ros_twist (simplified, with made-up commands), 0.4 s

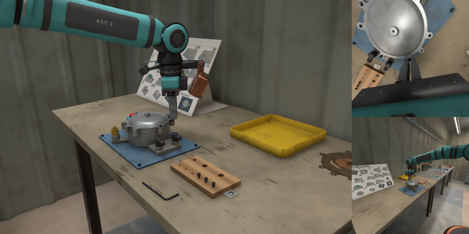R 759 -144 83, 0 0 -100, 74 68 0, 6. Base. Camera 194 -791 383, 62 70 -34, 74 -68 -5

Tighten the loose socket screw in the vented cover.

twist: {linear: {x: -0.007, y: -0.003, z: 0.000}, angular: {x: -0.01, y: 0.01, z: -0.94}}
gripper: {position: 0.003}
cmd_vel: {linear: {x: 0.000, y: 0.000}, angular: {z: 0.000}}
